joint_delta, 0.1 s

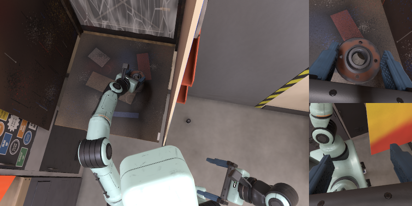R joints -24 -38 2 108 21 87 126, 118 -103 438, 13 73 -67, 98 -18 0, 94. L joints -13 18 -26 103 46 20 104, 538 234 158, 67 -24 -70, -34 -94 0, 70. Torso joints 339. Camera 83 60 1260, 29 5 -96, 17 -99 0

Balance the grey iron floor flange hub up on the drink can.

R500500501500500500500500 L421433426520392534600500
